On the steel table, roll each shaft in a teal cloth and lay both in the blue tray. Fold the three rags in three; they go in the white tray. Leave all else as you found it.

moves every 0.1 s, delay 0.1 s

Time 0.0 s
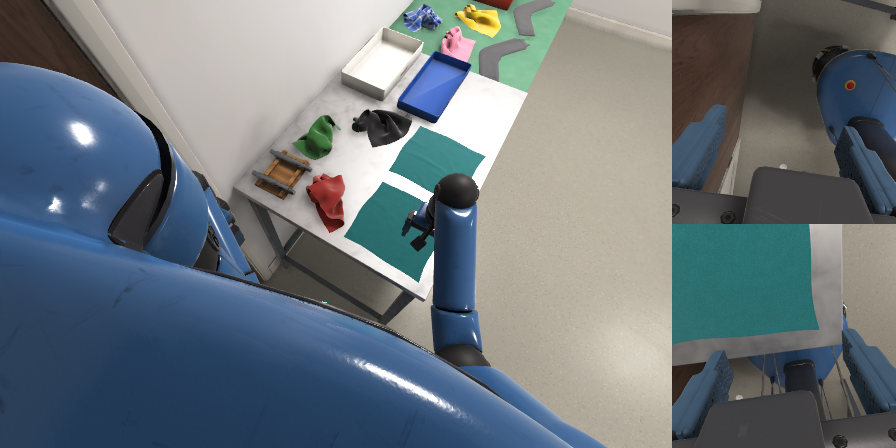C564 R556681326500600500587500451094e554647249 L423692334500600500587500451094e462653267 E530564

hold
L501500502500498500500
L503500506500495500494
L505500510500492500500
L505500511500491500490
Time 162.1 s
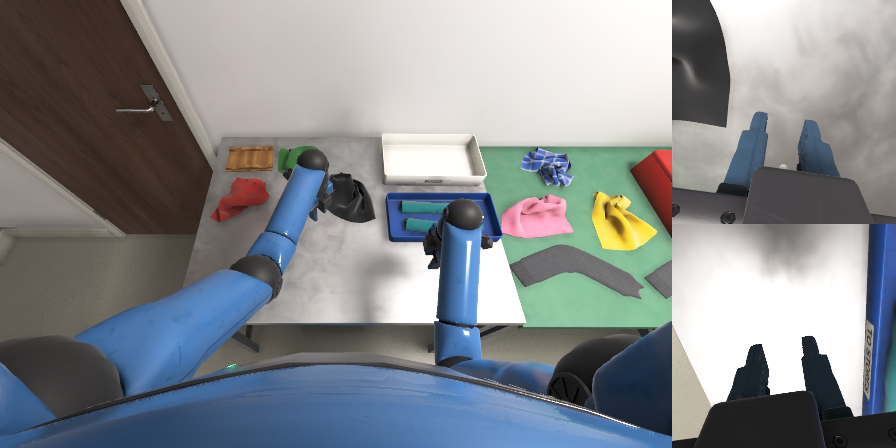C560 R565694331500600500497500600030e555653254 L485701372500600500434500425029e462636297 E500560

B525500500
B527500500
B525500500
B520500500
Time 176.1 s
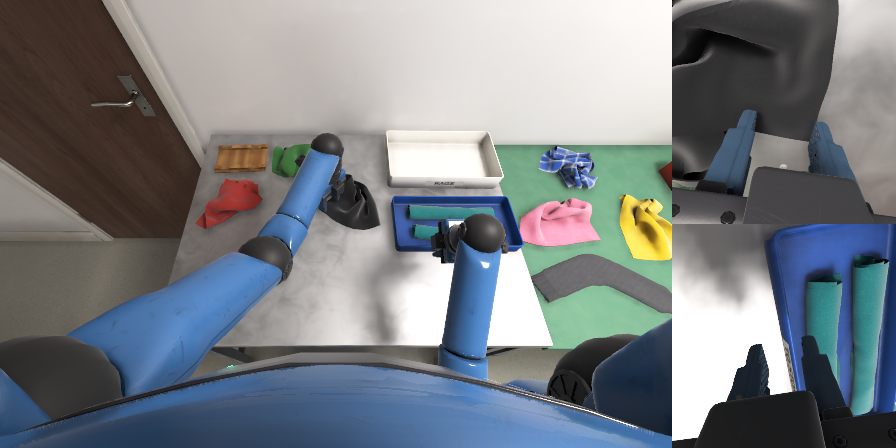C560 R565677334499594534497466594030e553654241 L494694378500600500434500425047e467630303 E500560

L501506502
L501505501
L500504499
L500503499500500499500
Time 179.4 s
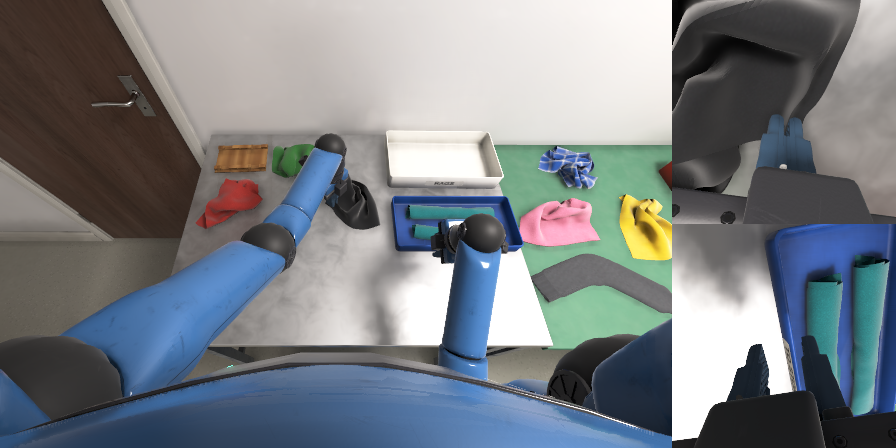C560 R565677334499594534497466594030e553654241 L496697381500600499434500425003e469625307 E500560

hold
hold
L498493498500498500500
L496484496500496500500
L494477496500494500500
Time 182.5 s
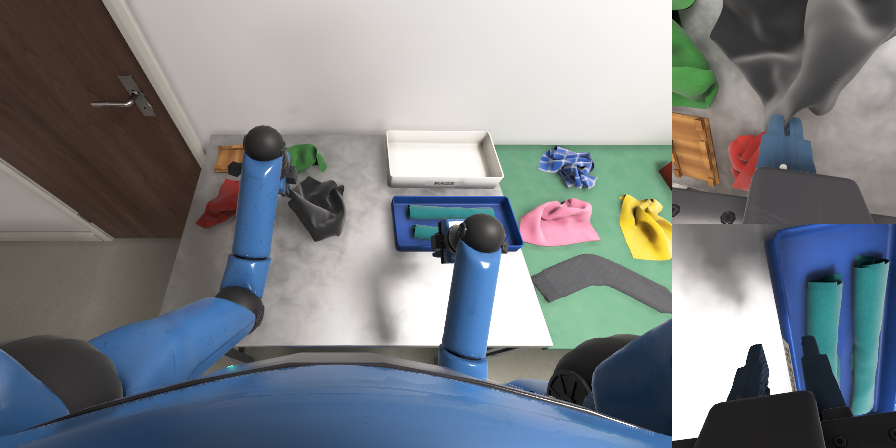C560 R565677334499594534497466594030e553654241 L465665369499597526489525404003e453645284 E500560

L510476493511497495500
L511472492512497494500
L513470492513498493500
L514470493513498492500
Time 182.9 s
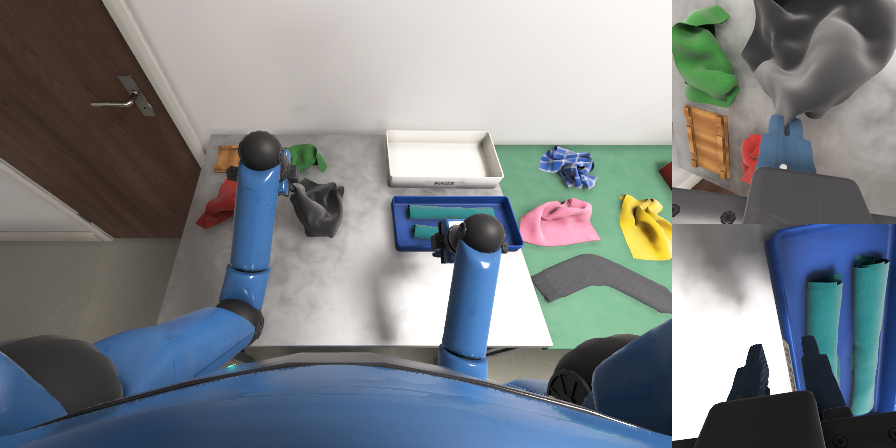C560 R565677334499594534497466594030e553654241 L469655366505591540495541409003e453647278 E500560

L514470494512498492500
L513470494511499492500
L513469495510500492500
L514468495509500492500
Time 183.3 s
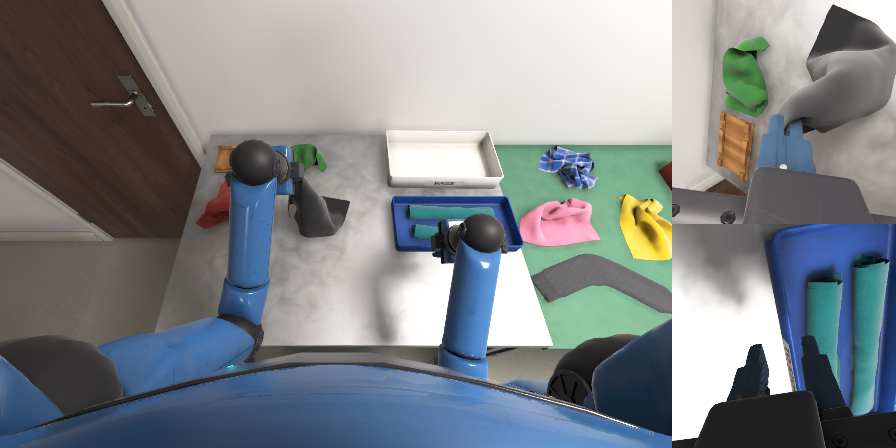C560 R565677334499594534497466594030e553654241 L474643363513582555502555417003e453649273 E500560

L515467495509500492500
L514467496508500492500
L514468497507500492500
L513470497507501492500
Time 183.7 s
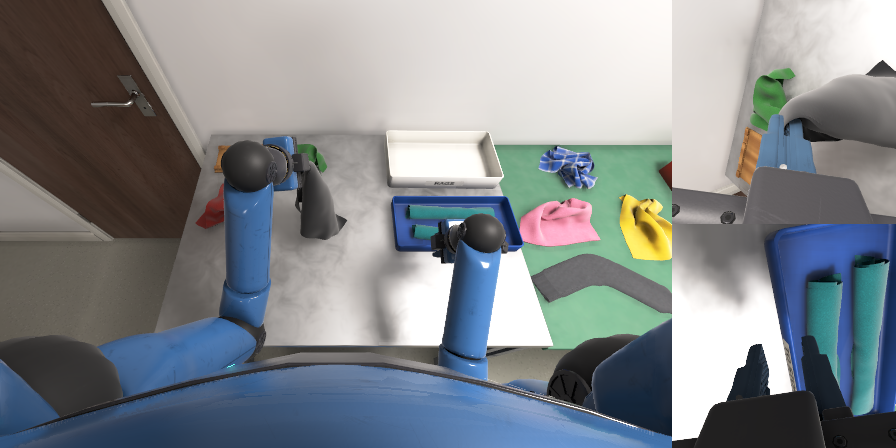C560 R565677334499594534497466594030e553654241 L481627361523570567511567426003e454648274 E500560

L510475497506501494500
L508481497505500495500
L505489499
hold
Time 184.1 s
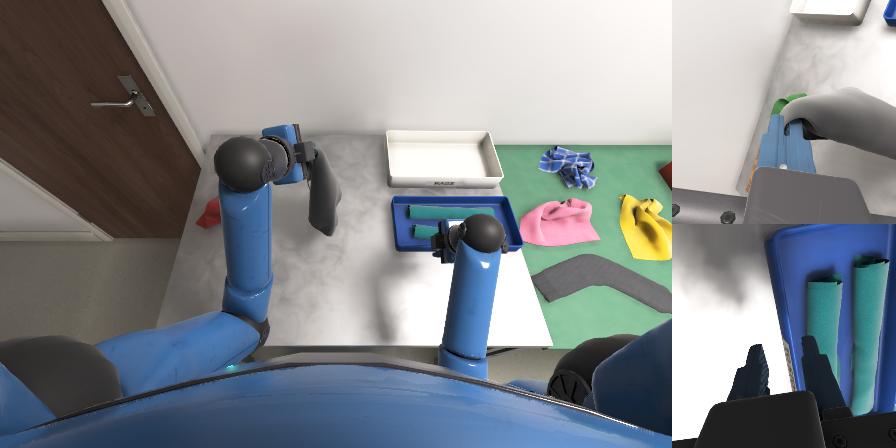C560 R565677334499594534497466594030e553654241 L486616360529562572516571432003e456647276 E500560

hold
hold
hold
hold
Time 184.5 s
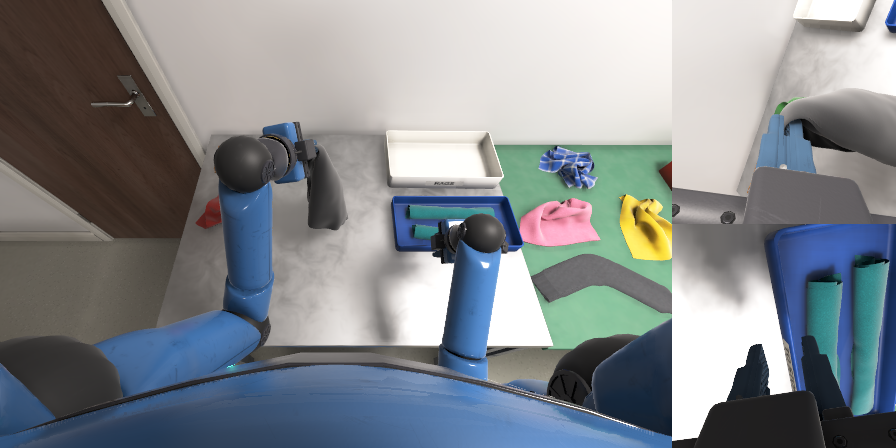C560 R565677334499594534497466594030e553654241 L486615360530561573517572433003e456647277 E500560

hold
hold
hold
hold
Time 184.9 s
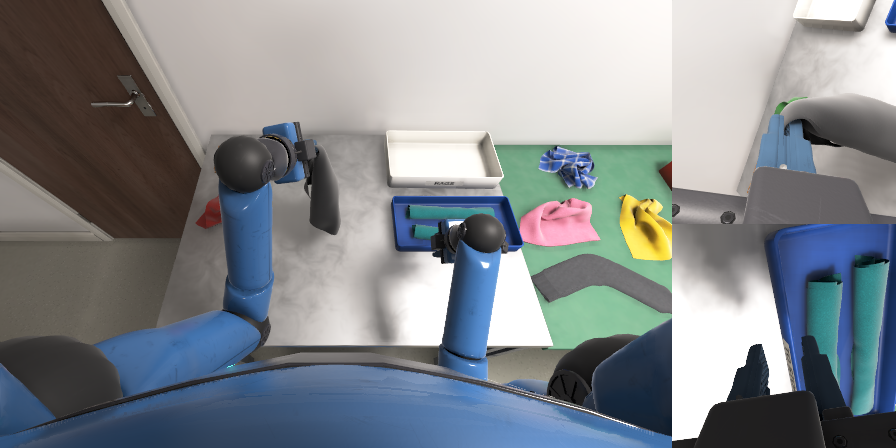C560 R565677334499594534497466594030e553654241 L486615360530561573517572433003e456647277 E500560

hold
hold
hold
hold
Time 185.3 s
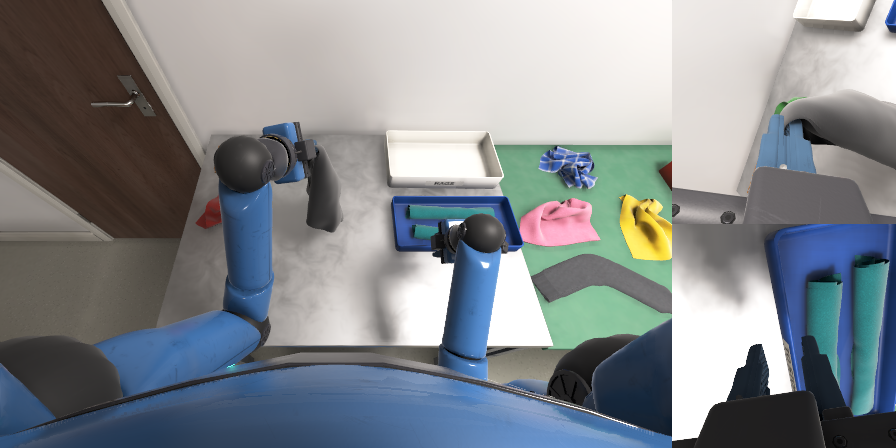C560 R565677334499594534497466594030e553654241 L486615360530561573517572433003e456647277 E500560

hold
hold
hold
hold
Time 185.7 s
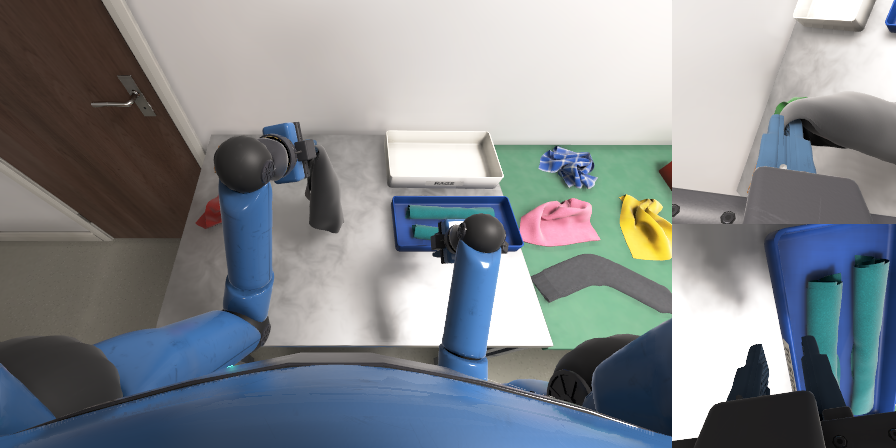C560 R565677334499594534497466594030e553654241 L486615360530561573517572433003e456647277 E500560

hold
hold
hold
hold
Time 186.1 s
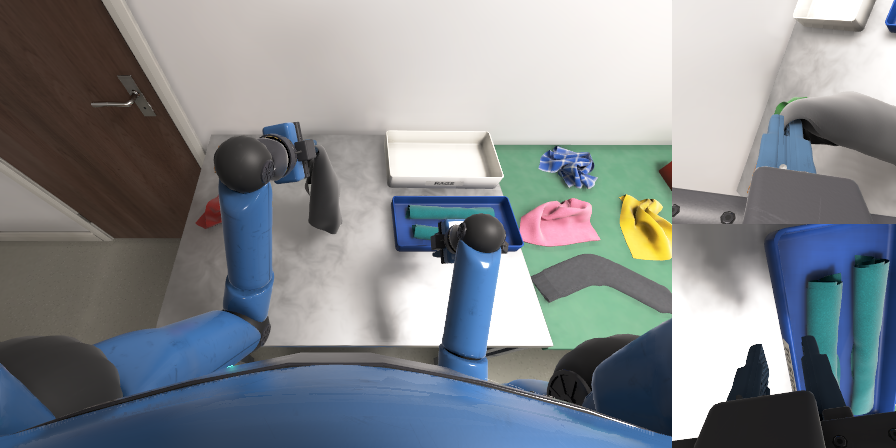C560 R565677334499594534497466594030e553654241 L486615360530561573517572433003e456647277 E500560

hold
hold
hold
hold
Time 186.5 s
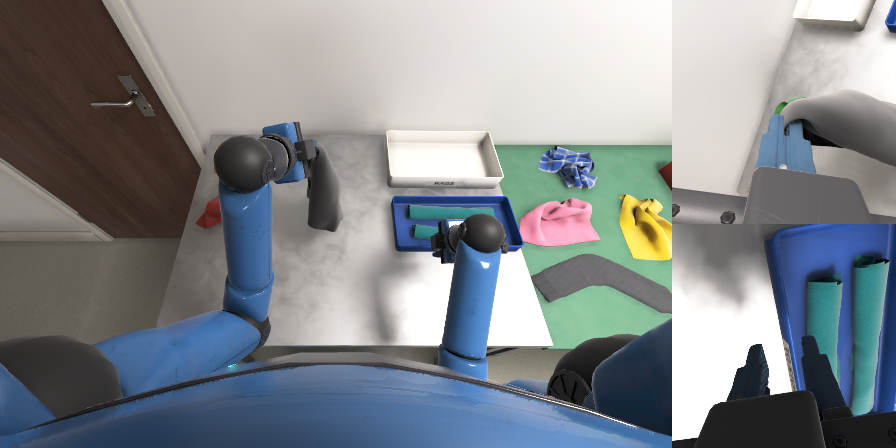C560 R565677334499594534497466594030e553654241 L486615360530561573517572433003e456647277 E500560

hold
hold
hold
hold
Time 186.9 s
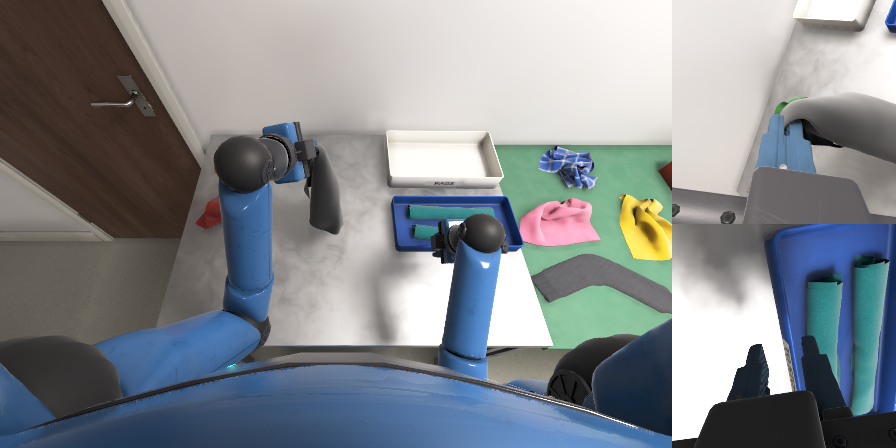C560 R565677334499594534497466594030e553654241 L486615360530561573517572433003e456647277 E500560

hold
hold
hold
hold
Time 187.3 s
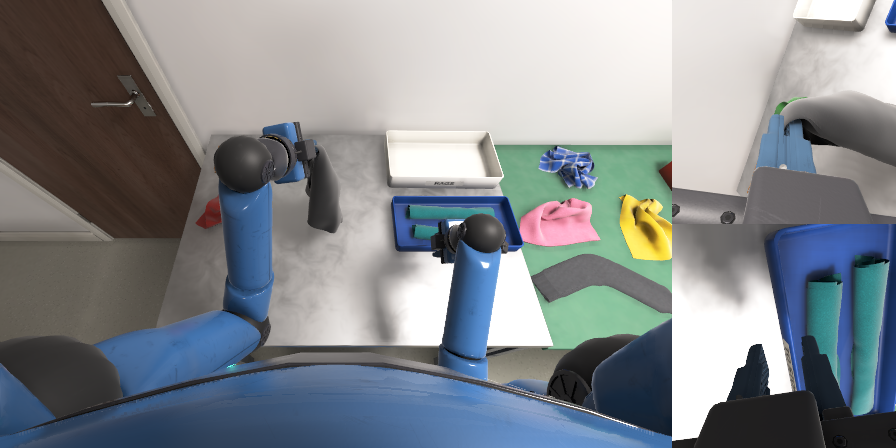C560 R565677334499594534497466594030e553654241 L486615360530561573517572433003e456647277 E500560

hold
hold
hold
hold
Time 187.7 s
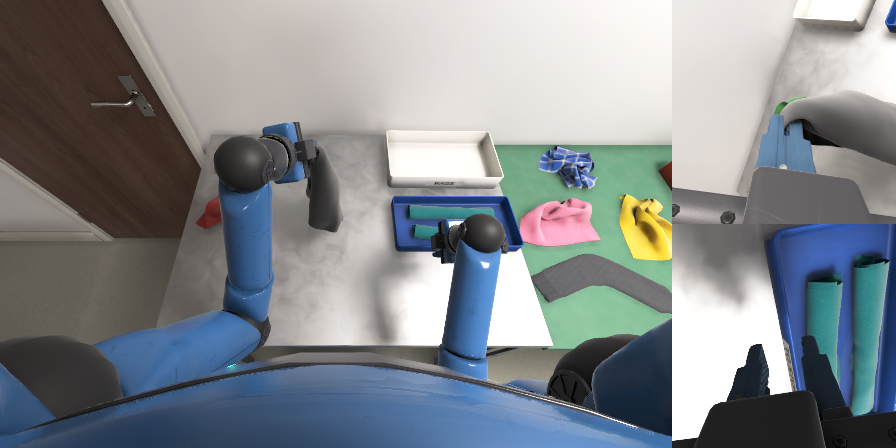C560 R565677334499594534497466594030e553654241 L486615360530561573517572433003e456647277 E500560

hold
hold
hold
hold
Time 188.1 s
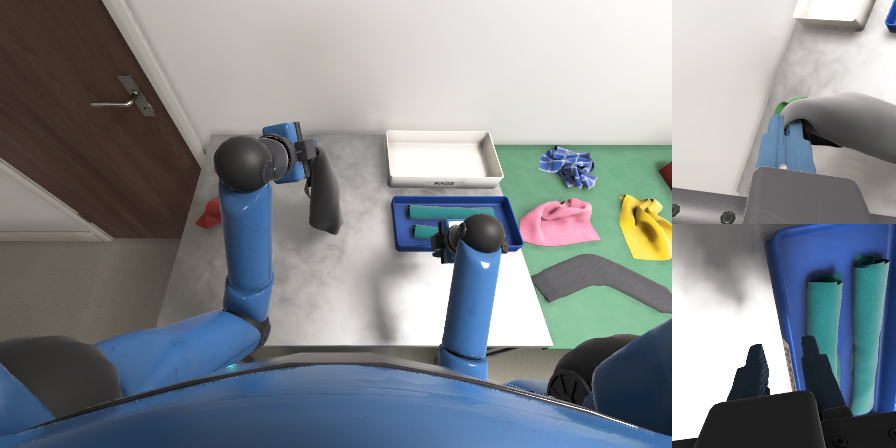C560 R565677334499594534497466594030e553654241 L486615360530561573517572433003e456647277 E500560

hold
hold
hold
L500498503500504499500
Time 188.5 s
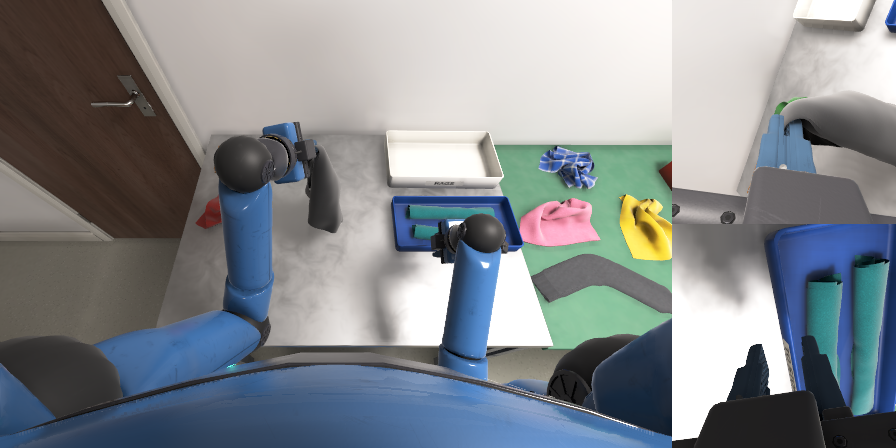C560 R565677334499594534497466594030e553654241 L486615360530561573517572433003e456647277 E500560

L500497507500509499500
L499497510500511499500
L499497511501513498500
L499496512502514497500
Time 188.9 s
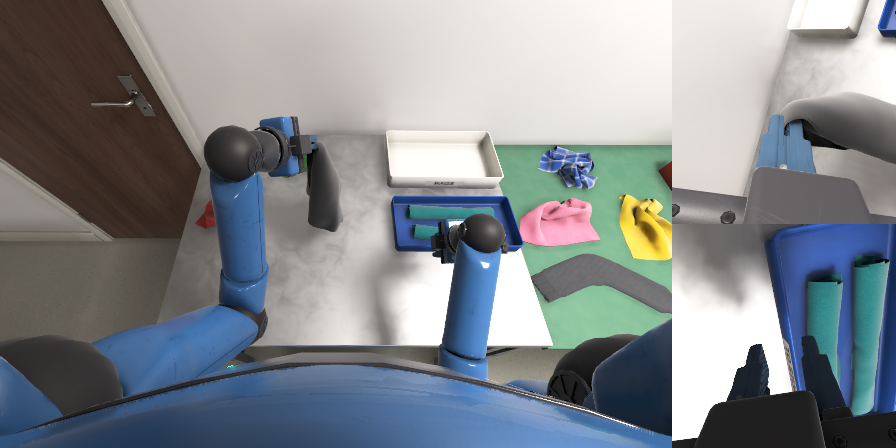C560 R565677334499594534497466594030e553654241 L486614362539561569511572431003e454646281 E500560

L499495512502515497500
L498495513503516497500
L498495513504516497500
L498495513504515497500
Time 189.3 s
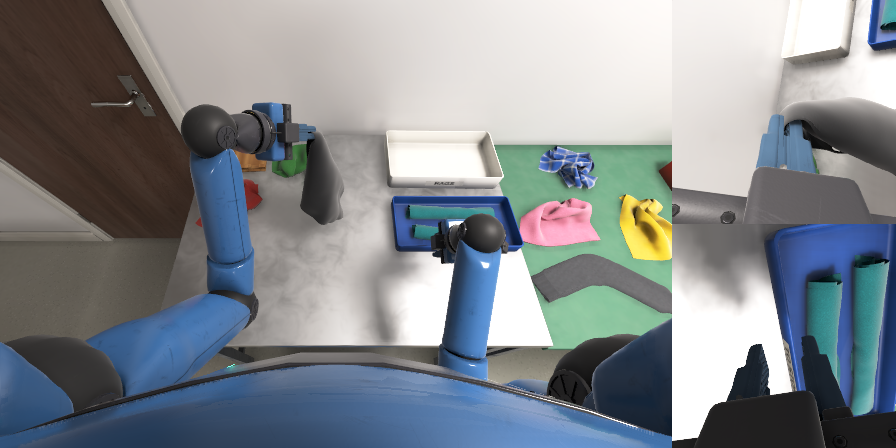C560 R565677334499594534497466594030e553654241 L486612368557557560498574432003e449644286 E500560

L498496513504515497500
L498496513504514498500
L498497512504513499500
R500499500 L498500511503514500500
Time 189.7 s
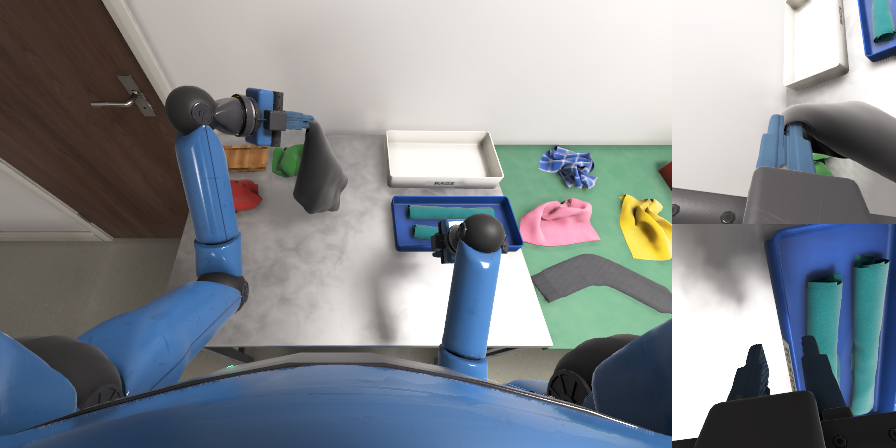C560 R565677334499594534497466594030e553654241 L485610374571551548486578439003e445640292 E500560

L497501511501514501500
L497503511500515502500
L496505511499517502500
L496506511498517501500
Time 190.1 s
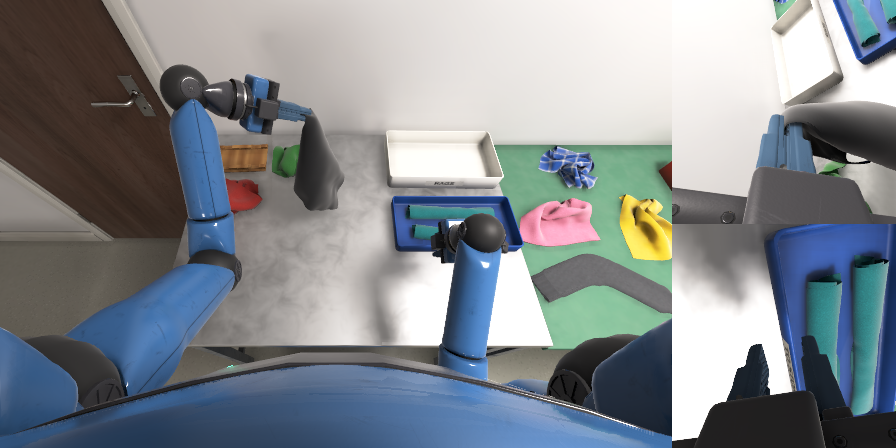C560 R565677334499594534497466594030e553654241 L484611378579550535474579445003e442634301 E500560

L497507510498517500500
L497508508498515499500
L497508506499513499500
L498509504500510499500
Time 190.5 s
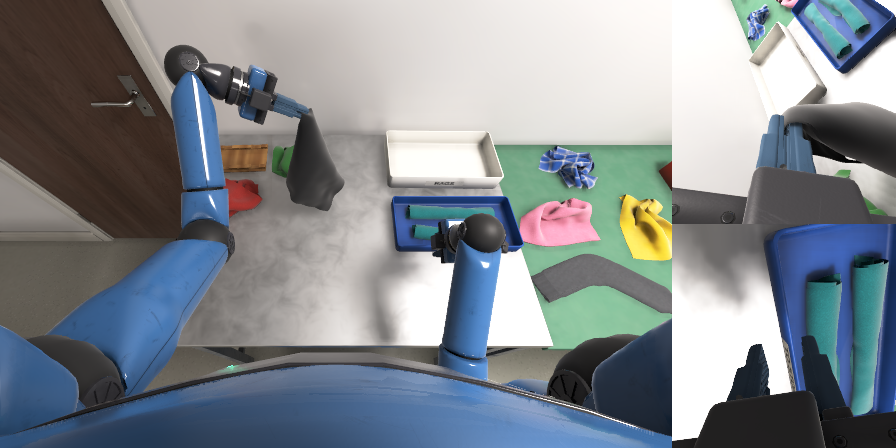C560 R565677334499594534497466594030e553654241 L483614383585551511460578452003e439626310 E500560

L499510501500506500500
L500512496501504501500
L501515491
L502519486501502503500
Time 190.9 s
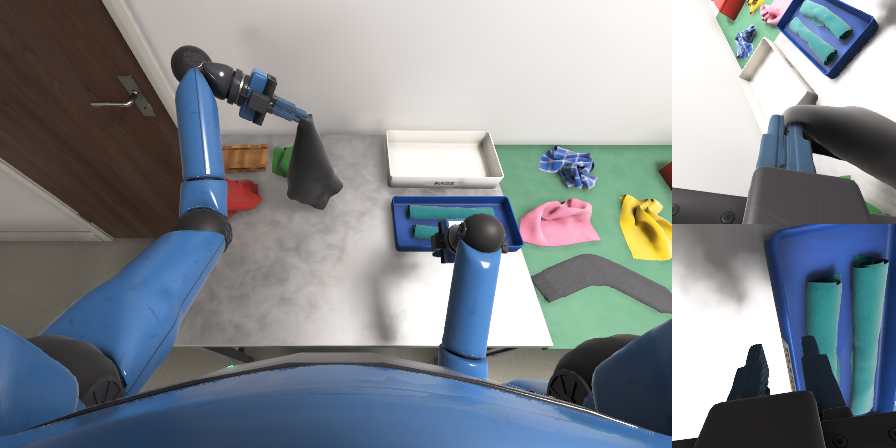C560 R565677334499594534497466594030e553654241 L482618384587550500455578457003e439623312 E500560

L502521481501502504500
L502523476501502504500
L503525472501501505500
L503526470501501505500
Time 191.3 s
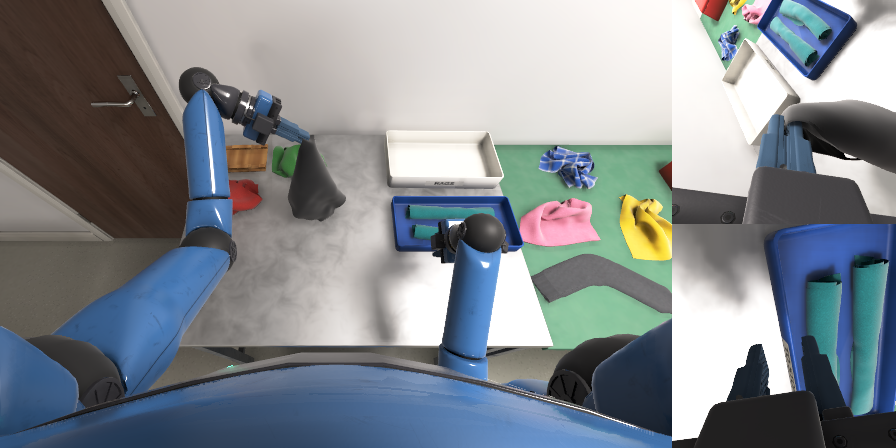C560 R565677334499594534497466594030e553654241 L483627377584554498450577460003e440631305 E500560

L503527468501502506500
L503527468500502506500
L503527469500501506500
L503526470500501505500
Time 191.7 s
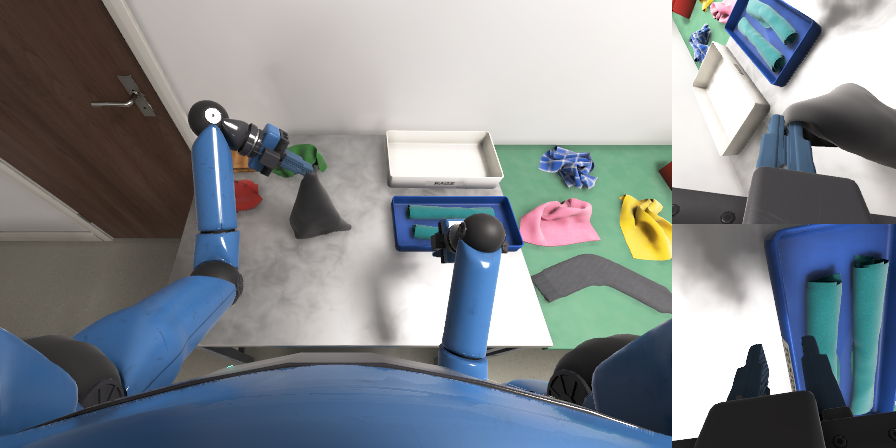C560 R565677334499594534497466594030e553654241 L484641362579562498442572462003e443640292 E500560

L503524471500501505500
L503523473500500505500
L503523474500500505500
L503523474500501505500
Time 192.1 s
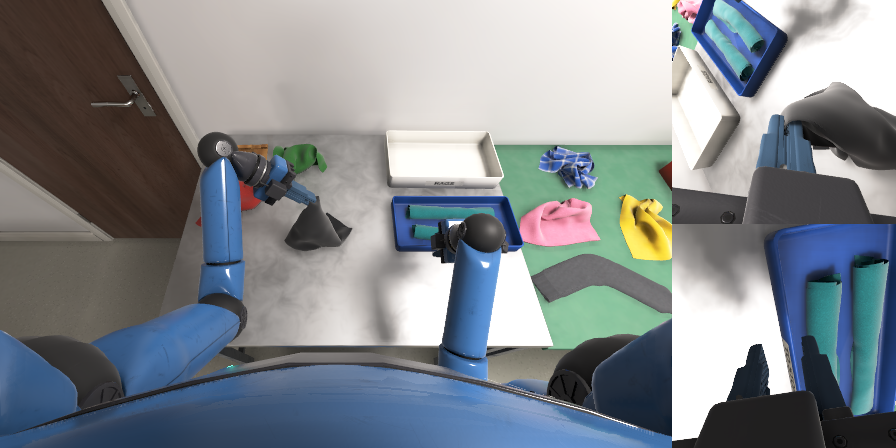C560 R565677334499594534497466594030e553654241 L486652349574568498437567462003e445647279 E500560

L503523472499501505500
L503523471500500505500
L503523472500500505500
L504523472500500505500
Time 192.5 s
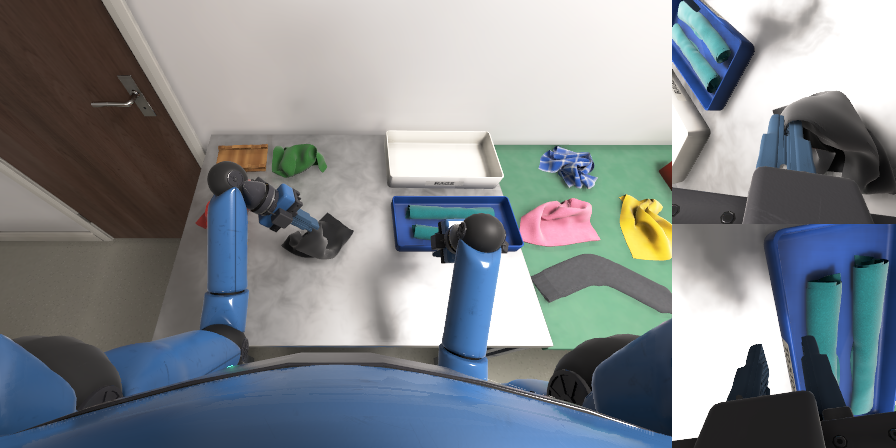C560 R565677334499594534497466594030e553654241 L487661339569572497432563462003e446651265 E500560

L504523472500500505500
L503521474500500504500
L503520476500500504500
L503518478500500504500
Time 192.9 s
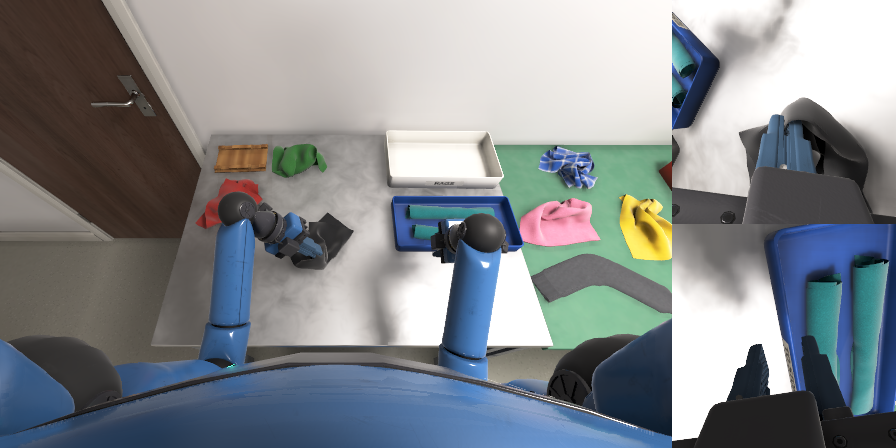C560 R565677334499594534497466594030e553654241 L489673325563578497427557462003e446653251 E500560

L502516480500500504500
L502513483500500503500
L502511486501500502500
L501506492
